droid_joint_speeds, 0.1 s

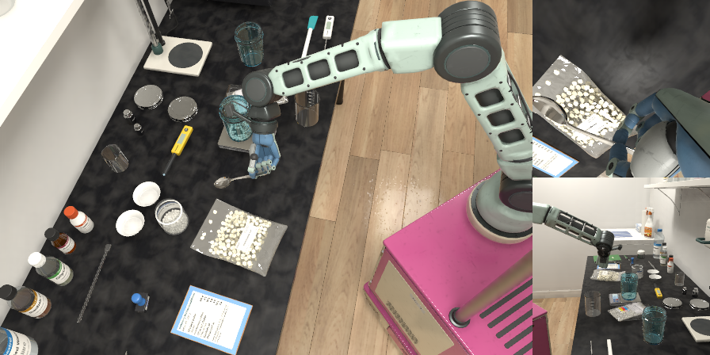R joints -41 29 10 88 37 69 86, 588 521 904, -66 71 -24, 5 -28 -96, 0, tips 14 33 90, 17 43 91, 6 38 53, -9 36 47, -19 35 42. Camera 83 685 1815, 47 -18 -87, -50 -86 -9

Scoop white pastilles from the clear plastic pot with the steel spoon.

[-0.20, 0.01, -0.06, -0.07, 0.20, -0.30, 0.74, 1.00, 0.000, 0.000, 0.000, 0.000, 0.000, 0.000, 0.000, 0.000, 0.000, 0.000, 0.000, 0.000, 0.000, 0.000, 0.000]
